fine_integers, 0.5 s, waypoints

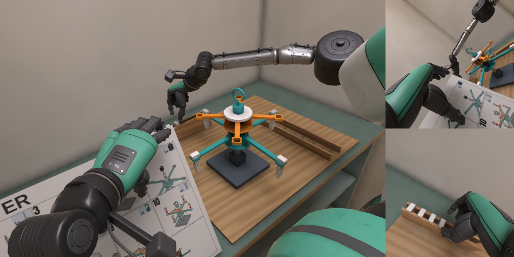R 734 21 117, 1 21 -98, 100 2 1, 20, tips 15 22 124, 15 71 126, 6 43 74, -10 40 66, -22 39 60. L 406 250 266, 54 -39 -74, -34 70 -62, 96, tips 15 12 123, 21 -106 124, 4 -106 125, -13 -107 122, -28 -104 102. Base. Camera 75 360 565, 70 -43 -57, -57 -82 -9
73359,2071,11661,-20923,-21381,-2338,2013,1508,2212,12446,1542,7127,12570,609,4324,7400,-1008,3989,6608,-2157,3910,5968,40569,25007,26611,-7223,24810,-7833,9600,1513,1202,12308,2107,-10568,12423,401,-10621,12530,-1250,-10689,12155,-2808,-10441,10220,0,0,0

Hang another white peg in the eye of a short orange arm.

73643,2317,8837,-20922,-21380,-2337,1915,1531,2286,12449,1531,7093,12565,604,4337,7424,-1012,3993,6615,-2113,3922,5920,40570,25011,26664,-7325,24827,-7797,9600,1513,1199,12309,2107,-10566,12423,401,-10620,12530,-1250,-10690,12154,-2808,-10441,10220,29,6,-3
